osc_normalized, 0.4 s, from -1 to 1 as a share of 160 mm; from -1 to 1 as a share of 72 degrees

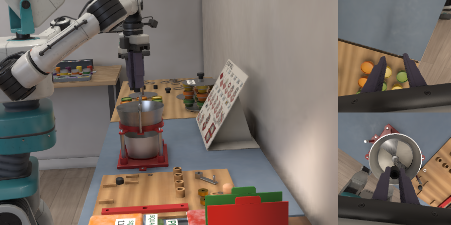R 417 -30 265, 0 0 -100, 30 -95 0, 20. L 491 408 178, 1 0 -100, -98 -22 -1, 40. Base. Camera 150 -1562 571, 23 94 -26, 97 -25 -4

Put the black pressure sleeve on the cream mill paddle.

[0.023, 0.000, -0.029, 0.001, 0.003, -0.002, 1.00, 0.000, 0.000, 0.000, 0.000, 0.000, 0.000, 0.37, 0.000, 0.000, 0.000]
